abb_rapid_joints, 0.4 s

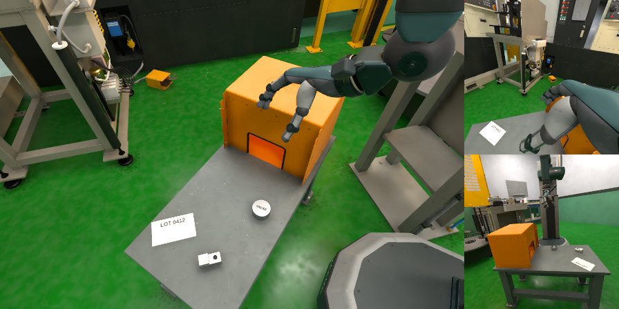R joints 1 81 110 -60 49, 538 27 385, 35 45 -82, 79 -61 0, 86, tips 15 -4 124, 21 97 125, 4 97 125. Torso joints 802. Camera 402 385 722, 36 -54 -76, -85 -52 -4
MoveAbsJ [1.0,80.8,110.4,-60.2,48.7], vmax, fine, tool0;
g_MoveTo 86.2;
Set_thumb [15.1,-3.8,124.3];
Set_index [21.1,97.3,125.4];
Set_middle [4.1,97.5,125.3];
Set_torso [802.1];

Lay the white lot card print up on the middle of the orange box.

MoveAbsJ [0.9,80.2,110.9,-60.2,48.8], vmax, fine, tool0;
g_MoveTo 85.7;
Set_thumb [15.2,-3.5,123.8];
Set_index [21.1,97.4,125.0];
Set_middle [4.1,97.6,125.3];
Set_torso [756.6];
